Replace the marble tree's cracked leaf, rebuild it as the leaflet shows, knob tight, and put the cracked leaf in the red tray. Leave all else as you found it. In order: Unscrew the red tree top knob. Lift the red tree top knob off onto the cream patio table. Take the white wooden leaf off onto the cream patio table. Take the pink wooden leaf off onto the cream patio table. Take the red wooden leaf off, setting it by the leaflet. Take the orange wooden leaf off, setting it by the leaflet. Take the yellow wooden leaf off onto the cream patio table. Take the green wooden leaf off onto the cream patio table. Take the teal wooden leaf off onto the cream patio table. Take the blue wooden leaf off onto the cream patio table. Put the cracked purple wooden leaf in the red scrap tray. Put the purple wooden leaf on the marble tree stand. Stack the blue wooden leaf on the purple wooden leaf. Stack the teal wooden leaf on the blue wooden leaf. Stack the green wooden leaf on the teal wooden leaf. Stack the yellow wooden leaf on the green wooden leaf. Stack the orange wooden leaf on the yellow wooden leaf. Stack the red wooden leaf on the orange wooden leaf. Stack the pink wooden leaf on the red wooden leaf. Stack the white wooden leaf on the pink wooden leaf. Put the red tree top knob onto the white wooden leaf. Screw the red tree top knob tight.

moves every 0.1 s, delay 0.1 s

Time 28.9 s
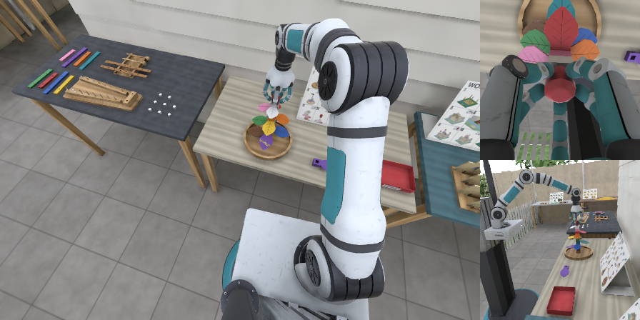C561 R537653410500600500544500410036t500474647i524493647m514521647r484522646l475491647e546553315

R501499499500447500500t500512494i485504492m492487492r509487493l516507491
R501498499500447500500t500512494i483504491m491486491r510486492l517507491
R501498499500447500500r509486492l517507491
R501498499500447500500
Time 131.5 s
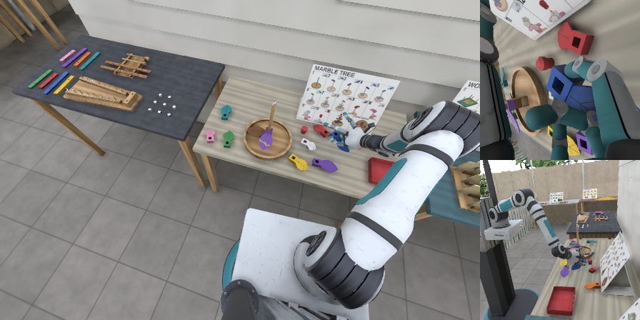C561 R623708400460562568473563427085t500393639i523492648m488483593r485519648l403468640e607584314

R516535497
R507529498
R502521499500501500500
R500515499
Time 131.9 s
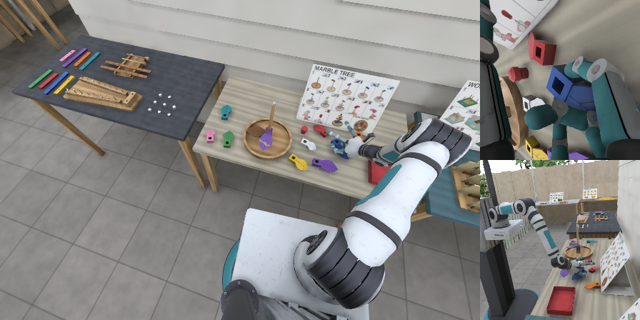C561 R629722400464561570471564429085t500393639i523492648m488483593r485519648l403468640e612598315

R499507499
hold
hold
hold
R500499500
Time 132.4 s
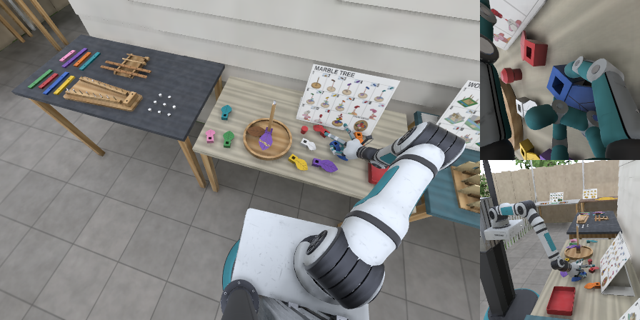C561 R629725400464561570470564429085t500393639i523492648m488483593r485519648l403468640e612602315

Ri508497499r495507499
hold
hold
Ri510497500r494509500
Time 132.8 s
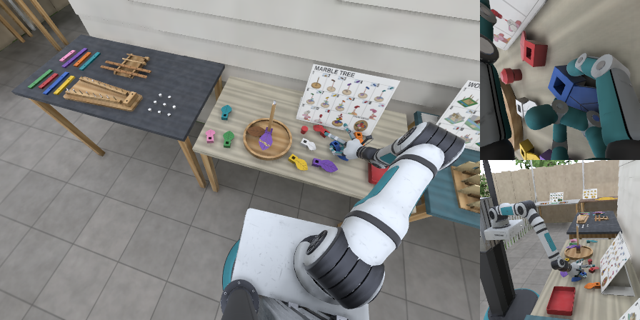C561 R629726400464561570470564429089t500393639i528490647m488483593r482524646l403468640e612602315

Ri506499500r496505500
Rr498503500
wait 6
R499499499
hold
R499499500
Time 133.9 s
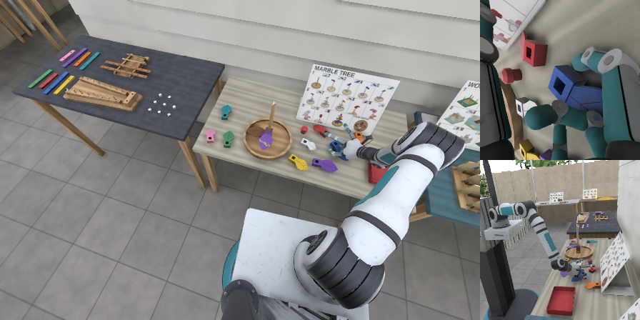C561 R629725400464561570470564429093t500393639i535488647m488483593r478530646l403468640e612602315

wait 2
R499488499
R499477499
R498465498
R494458497498501499500
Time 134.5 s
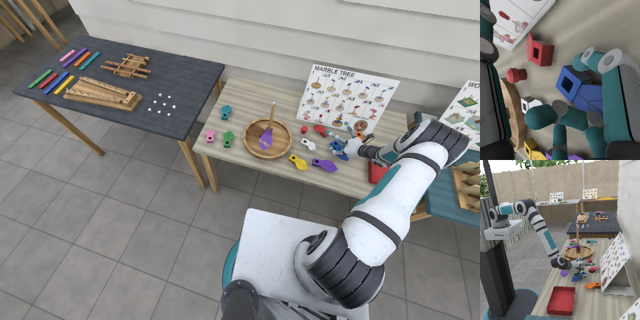C561 R629721400464561570470564429093t500393639i535488647m488483593r478530646l403468640e612598315

R486455494494503500500
R477457490489506501500
R472466488486508500500
R469476487484509500500
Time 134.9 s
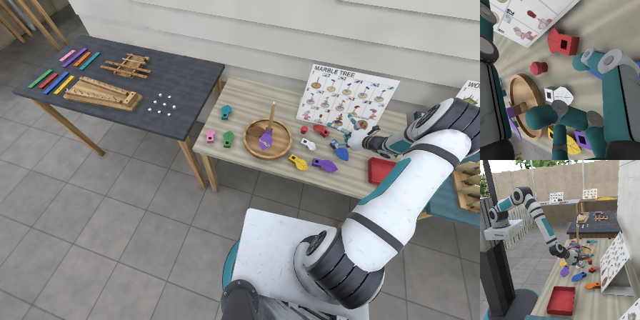C561 R623703397468567567466558426093t500393639i535488647m488483593r478530646l403468640e605577312

R466484487484510499500
R464488487485511498500
R459491485485511497500
R456493485486511495500
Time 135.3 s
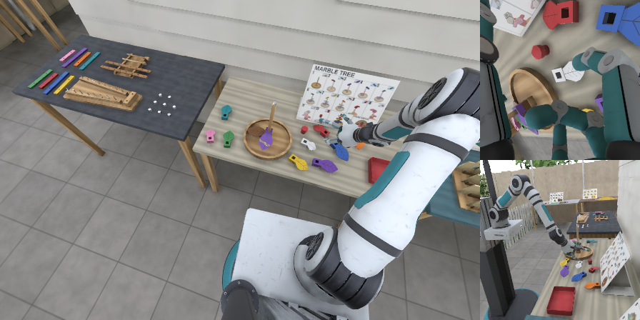C561 R610696391479581554455541421093t500393639i535488647m488483593r478530646l403468640e591560310

R457495486489511493500
R458497487492511493500
R460498489494509493500
R462498490497507493500
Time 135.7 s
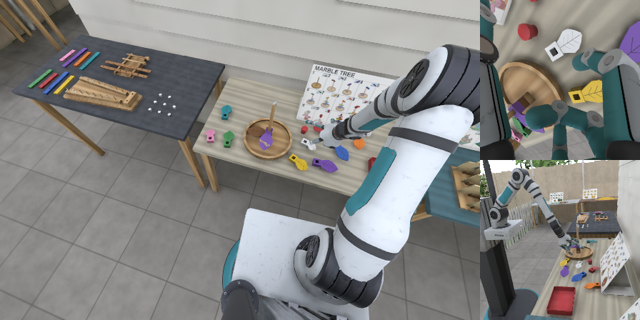C561 R592694385494591542445532423093t500393639i535488647m488483593r478530646l403468640e575551309

R464499491499507493500
R465500490500507494500
R466500492502505494500
R467499493504504494500
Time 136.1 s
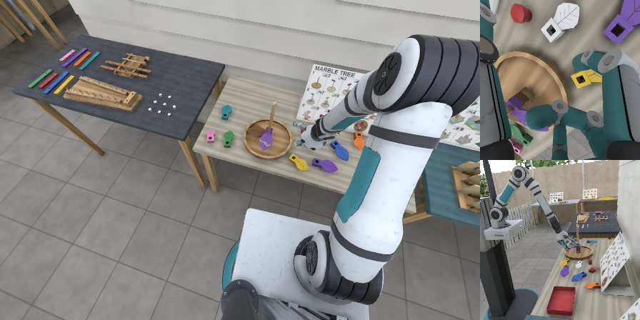C561 R577693382509592539440536429093t500393639i535488647m488483593r478530646l403468640e562547308

R465499495506504495500
R458499496509505495500
R452498497512505495500
R449498501515504498500
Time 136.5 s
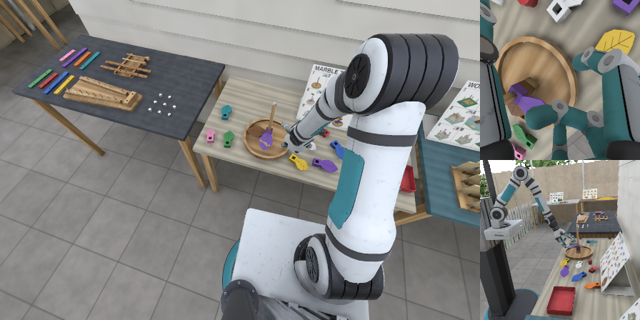C561 R561693380519587546439547436093t500393639i535488647m488483593r478530646l403468640e550546308

R451498506518504500500
R457500513518504503500
R464503519518504505500
R476508525515504505500
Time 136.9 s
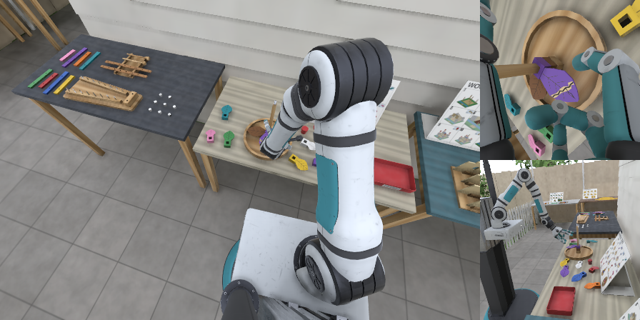C561 R540692383524573564436561454093t500393639i535488647m488483593r478530646l403468640e535550311

R486513529511503505500
R495513525507503503500
R501511517504502502500
R502506508502501501500
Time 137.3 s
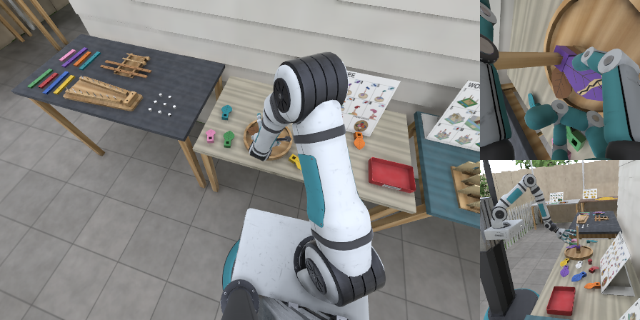C561 R533697395524563574430564468093t500393639i535488647m488483593r478530646l403468640e529561319

hold
R501499499
hold
hold
hold
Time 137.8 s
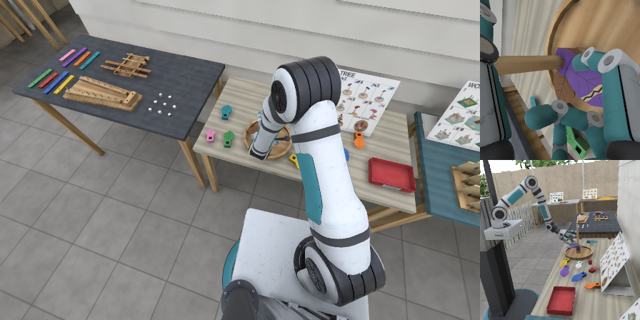C561 R533699397524562575429564470093t500393639i535488647m488483593r478530646l403468640e528563321

hold
R502499499
hold
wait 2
R503503505
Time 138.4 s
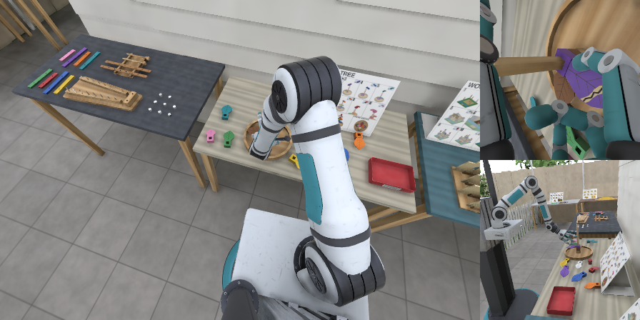C561 R533699397524562575429564470093t500393639i535488647m488483593r478530646l403468640e529563321

R505508511
R506512515
R506513516
R505512515
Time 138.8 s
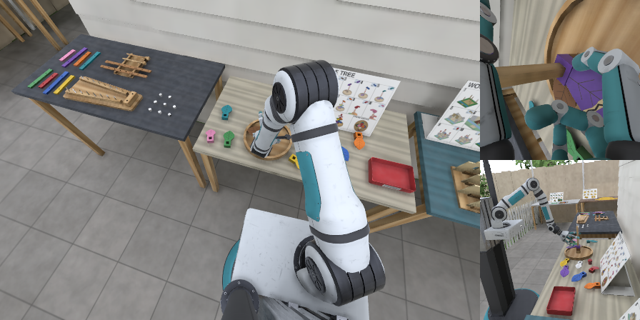C561 R535703403524562575429564470093t500393639i535488647m488483593r478530646l403468640e530567324

R505511513
R505510510
R504509507
R502505503
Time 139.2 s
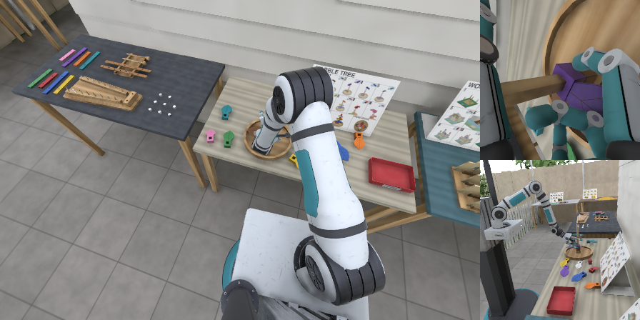C561 R537708408524562575429564470093t500393639i535488647m488483593r478530646l403468640e531573328

hold
hold
Ri490503500r506492501
Ri492503501r505494502
Ri491503501r505493501
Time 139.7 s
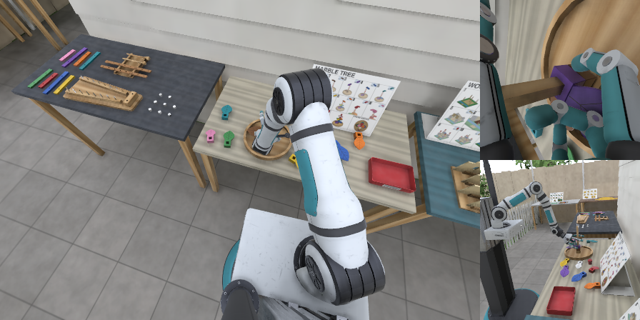C561 R537709409524562575429564470091t500393639i531490647m488483593r480527647l403468640e531575329

Ri492503499r505493499
hold
Rr503496499
Ri494502498r504494498
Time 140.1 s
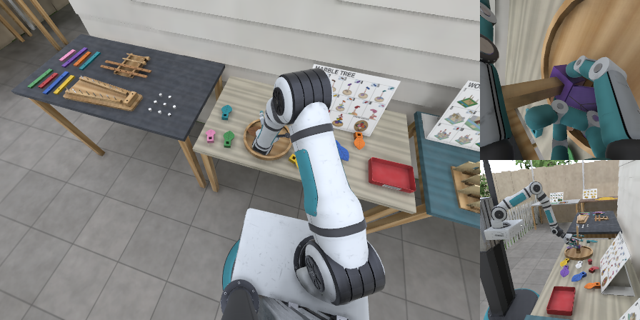C561 R537709409524562575429564470086t500393639i524492648m488483593r484521648l403468640e531575329

Ri492503498r507492497
Ri489504496r508490495
Ri488506495r510489494
Ri486508493r511488492
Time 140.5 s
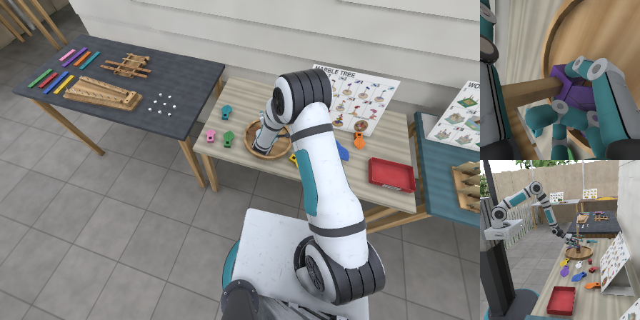C561 R537709409524562575429564470085t500393639i523491648m488483593r485519648l403468640e531575329

Ri485509492r513489492
R501497500
R501488500
R501478499
R500466499i497502499r502499499
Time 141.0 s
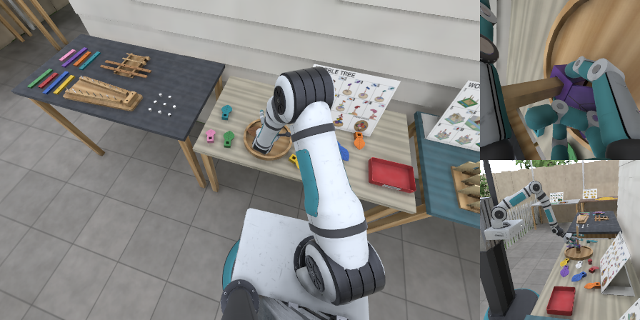C561 R537706409524562575429564470085t500393639i523492648m488483593r486519648l403468640e532573328

R501458499i496502497r503498498
R501452499i494503496r505496497
R501450499i493504495r507493495
R500450500i491505495r508491494
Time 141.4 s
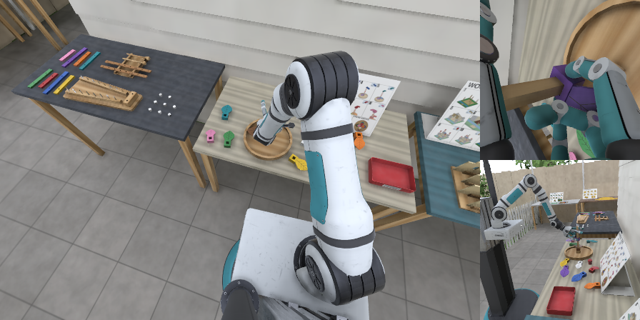C561 R537688409524562575429564470086t500393639i523492647m488483593r485520648l403468640e534560320

R501450499i489507494r510490493
R501449499
R501449499
R501450499
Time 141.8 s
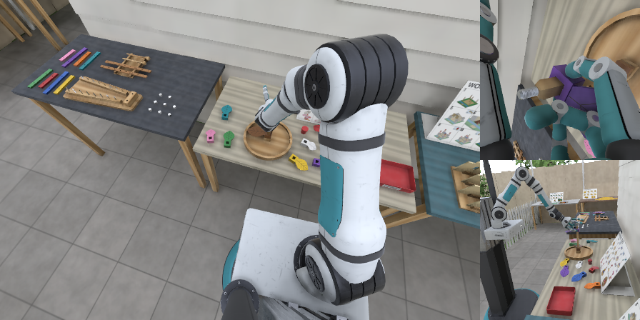C561 R537667409524562575429564470085t500393639i524492647m488483593r485519646l403468640e537546307

R503451498
R512456495501501500500
R524464492501502500500
R539479488498502500500
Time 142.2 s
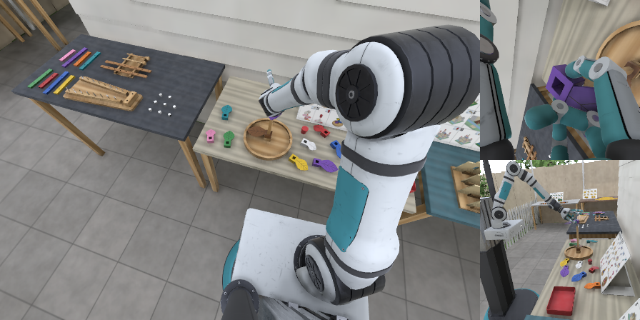C561 R540647408524561575429564471085t500393639i524492647m488483593r485519646l403468640e542537293

R549494484494500500500
R553504482492497499500
R553509482491495499500
R553511483491494500500
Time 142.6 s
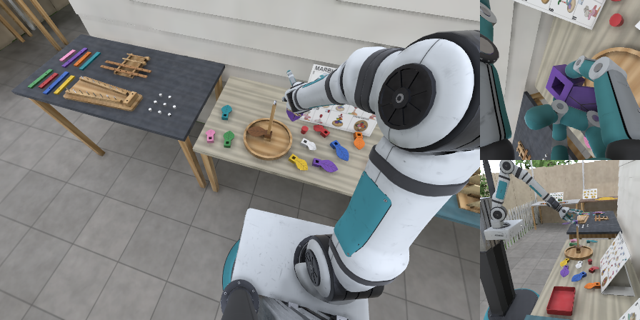C561 R561646402523567570430562464085t500393639i524492647m488483593r485519646l403468640e549532285

R553513483491493501500
R552514482491493502500
R552516482492493502500
R552518482493493503500
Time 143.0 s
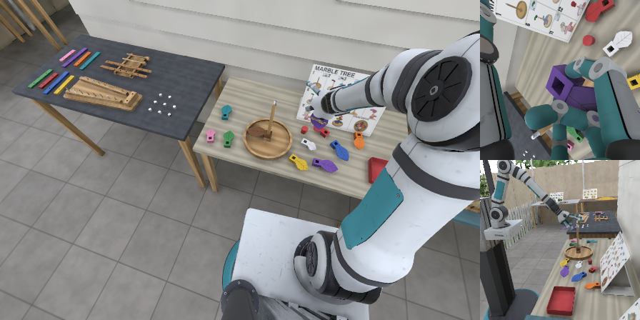C561 R583652395514577563433554449085t500393639i524492647m488483593r485519646l403468640e557532284

R552519482494493504500
R551518483496492504500
R551519482497492504500
R551520482498492505500
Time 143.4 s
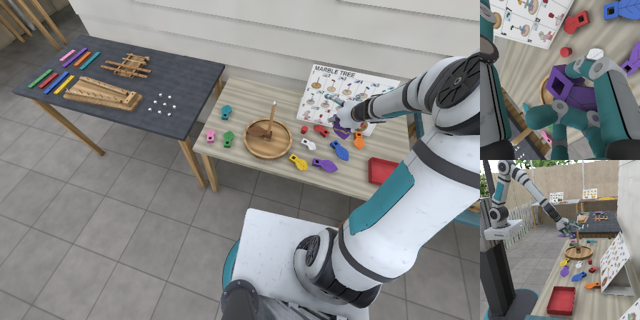C561 R604660388503582558438546437085t500393639i524492647m488483593r485519646l403468640e568535288

R550521483499491505500
R550521483501490505500
R549522483503490504500
R549523483504490504500
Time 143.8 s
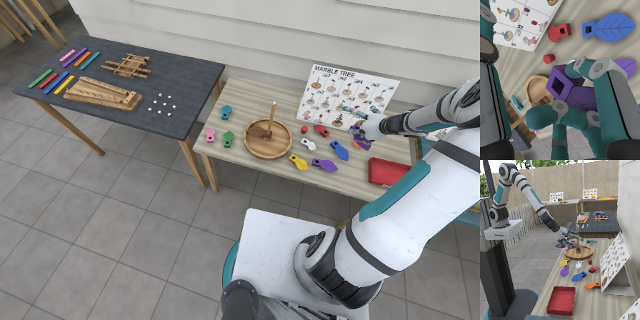C561 R626670381488582557444542428085t500393639i524492647m488483593r485519646l403468640e585543292

R549523483505490504500
R548524483507489503500
R547526484509488502500
R546527484510488501500
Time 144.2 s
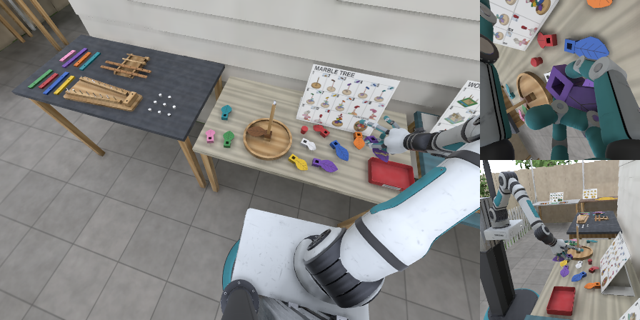C561 R646680374474575560454545424085t500393639i524492647m488483593r485519646l403468640e604557294

R546528484511488500500
R544530484512489499500
R541532485511491498500
R534531488508494497500
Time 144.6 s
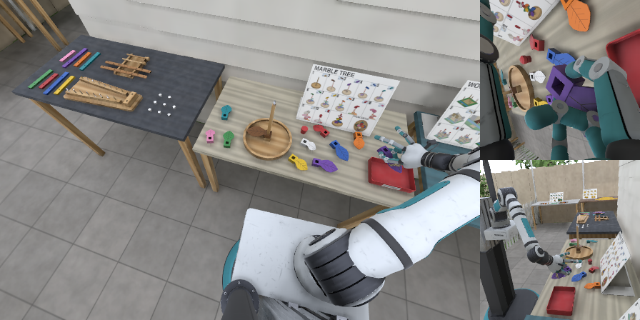C561 R665693368462565566468558425085t500393639i524492647m488483593r485519646l403468640e622579292

R526529491505498497500
R516524494503500498500
R509518496
R503509498
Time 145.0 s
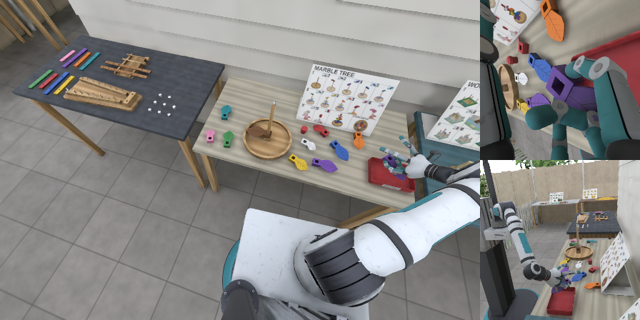C561 R676705365461561569472563428085t500393639i524492647m488483593r485519646l403468640e630598289

hold
hold
hold
hold
hold
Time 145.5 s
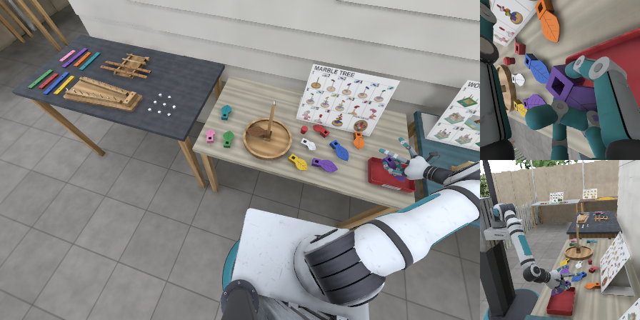C561 R676707364462562569472564428085t500393639i524492647m488483593r485519646l403468640e630601289

R498498500
R497498500
hold
R499499500
hold
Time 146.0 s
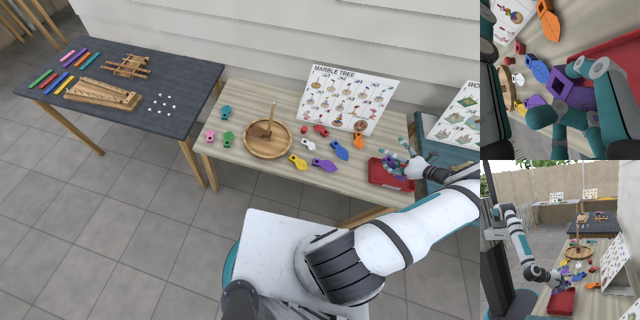C561 R676707365462562569472564428085t500393639i524492647m488483593r485519646l403468640e630601289

hold
R500506501
R500515503
R500522503
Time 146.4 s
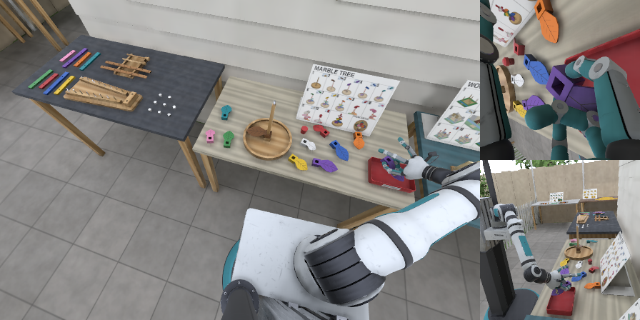C561 R676709365462562569472563428085t500393639i524492647m488483593r485519646l403468640e630602290

R500523501
R499523499
R499521499
R499517499
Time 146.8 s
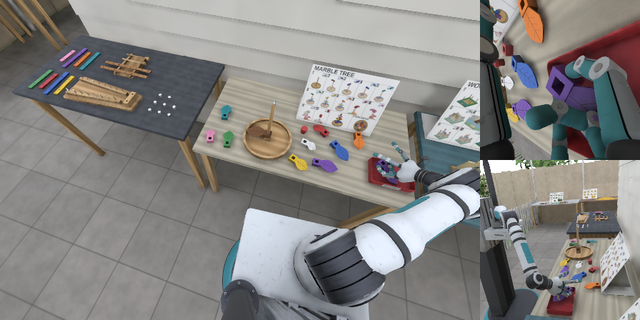C561 R676720366462562569472563428085t500393639i524492647m488483593r485519646l403468640e631612290

R499512499
R499506499
hold
hold
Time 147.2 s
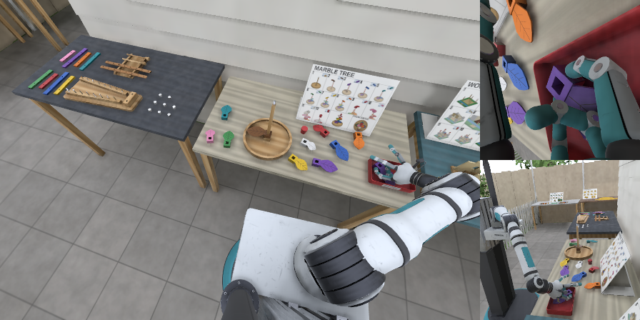C561 R676724366462562569472564428085t500393639i524492647m488483593r485519646l403468640e631618290

hold
Ri508497499r495506499
hold
Rr495506499
R499499500i510497500r494509500
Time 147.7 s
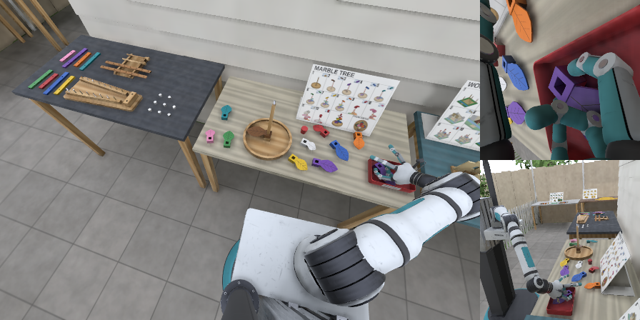C561 R676724366462562569472564428088t500393639i529490646m488483593r482523645l403468640e631618290

Ri506499501r496507501
Ri503500501r498504501
hold
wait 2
R499488499
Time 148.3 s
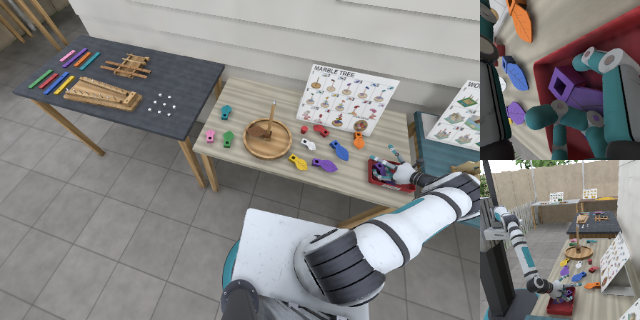C561 R676725366462562569472564428093t500393639i535489647m488483593r478530646l403468640e631618290

R499476499
R499463499
R495458500500499500500
R479463501500495500500
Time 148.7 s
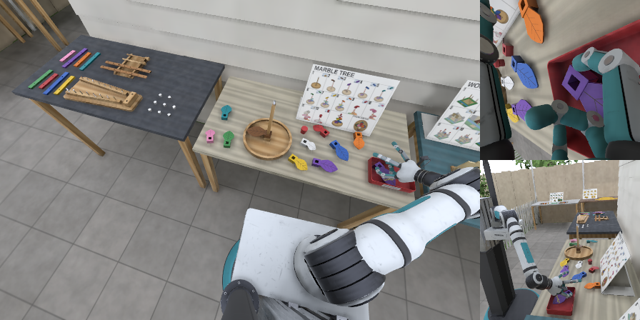C561 R676716366462562569472564428093t500393639i535489647m488483593r478530646l403468640e631609290

R460474501500490500500
R449485502500486500500
R445494503500483500500
R444500502500482501500
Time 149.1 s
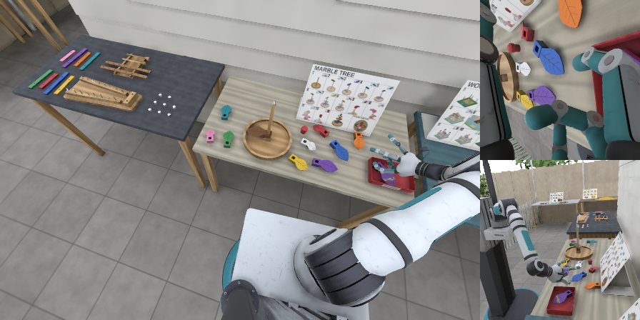C561 R662704366454562564482564425093t500393639i535489647m488483593r478529646l403468640e627593293

R444503502500481501500
R444505503500481500500
R445507504500482500500
R445509504500482501500
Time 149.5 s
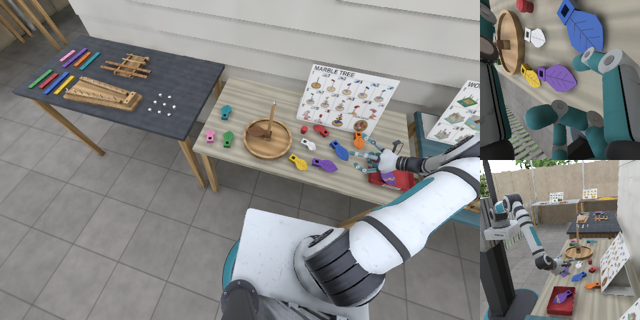C561 R638706367439562549502564423093t500393639i535489647m488483593r478529646l403468640e621589300

R447511503500482501500
R453513504500485500500
R460514504500489500500
R471513503500494500500
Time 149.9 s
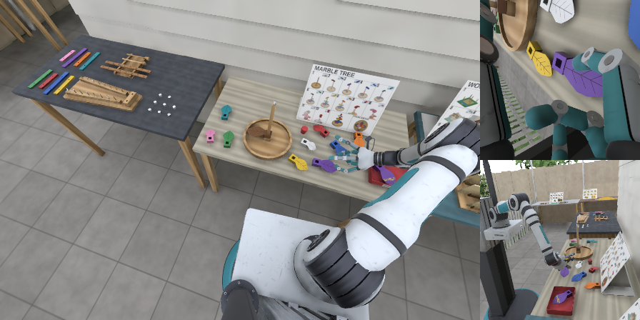C561 R615711368428562532521564426093t500393639i535489647m488483593r478529646l403468640e615589308

R481511502500497500500
R491506501
hold
hold
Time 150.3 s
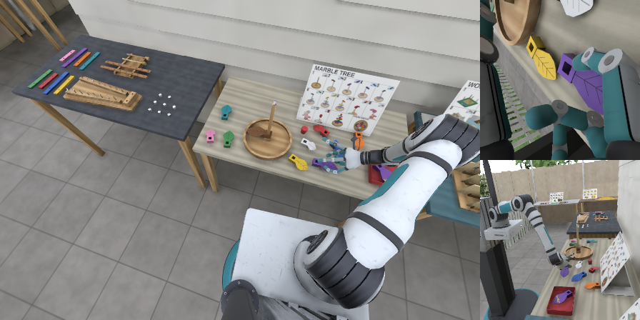C561 R606716369426562528526564427093t500393639i535489647m488483593r478529646l403468640e612592312

hold
hold
hold
R500499499
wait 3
R494505502500499500500
R489512504500498500500
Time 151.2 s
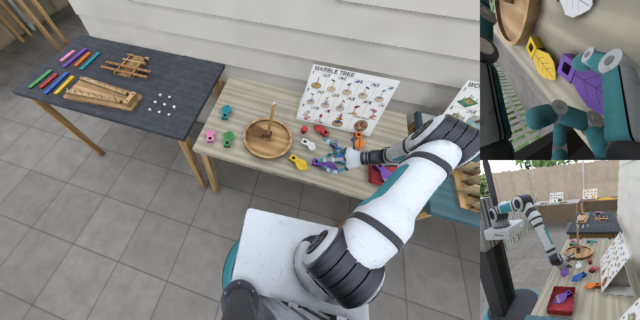C561 R606716370426562528526564427093t500393639i535489647m488483593r478529646l403468640e612592312

R486516505500497500500
R487516505500497500500
R489515503500497500500
R492512502
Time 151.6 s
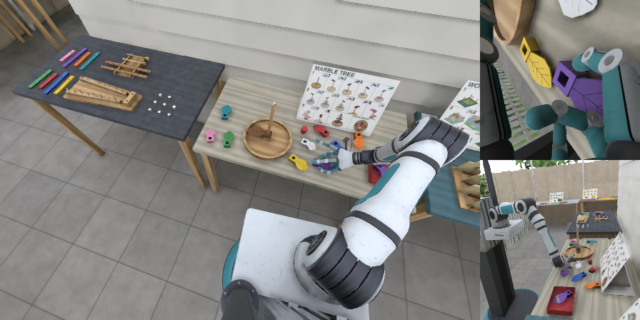C561 R601723372425561524529563428093t500393639i535489647m488483593r478529646l403468640e611597316

R496506501
R498501500
hold
hold
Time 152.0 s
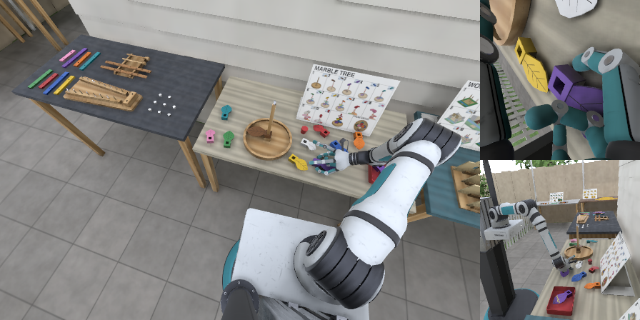C561 R599725372425562524530564429093t500393639i535489647m488483593r478529646l403468640e610600317

Ri491503501r505494502
Ri492502502
Ri491503501r505493501
Ri491503499r506492499
hold
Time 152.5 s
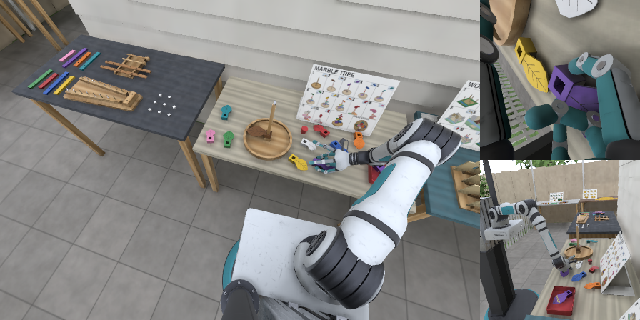C561 R599725372425562524530564429089t500393639i528491648m488483593r482524648l403468640e610600317

hold
Ri495502498r505494498
Ri492503496r507492496
Ri490504495r508490495
Ri488506494r510489494
